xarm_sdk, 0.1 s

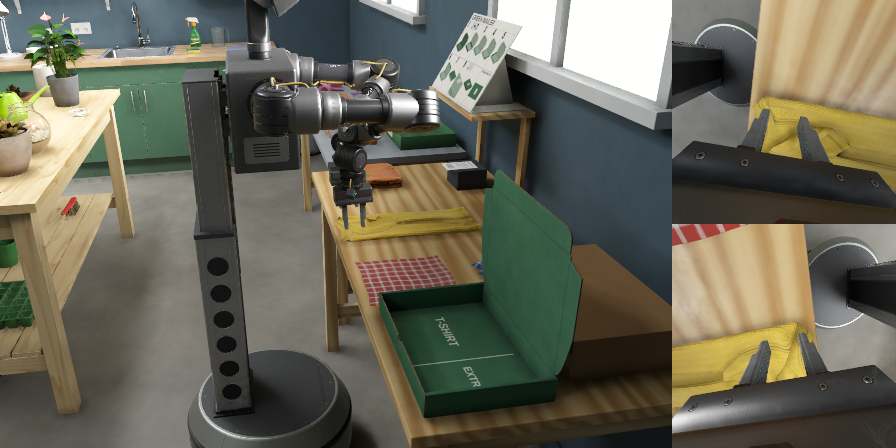R 296 -62 878, 5 2 -100, -100 -1 -5, 39. L 302 81 886, 2 -2 -100, 100 1 2, 39. Base. Camera -3 -1778 1658, 13 90 -41, 99 -15 -2
right.set_servo_cartesian([295.9, -61.8, 878.2, -177.2, 1.0, -89.6])
right.set_gripper_position(304)
left.set_servo_cartesian([302.2, 81.2, 885.7, 178.8, 0.9, 90.3])
left.set_gripper_position(304)
base.move(0.0, 0.0, 0.0)

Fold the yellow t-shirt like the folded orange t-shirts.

right.set_servo_cartesian([290.8, -62.3, 873.1, -176.2, 3.5, -89.6])
right.set_gripper_position(343)
left.set_servo_cartesian([294.0, 82.8, 877.6, 177.3, 3.4, 90.2])
left.set_gripper_position(343)
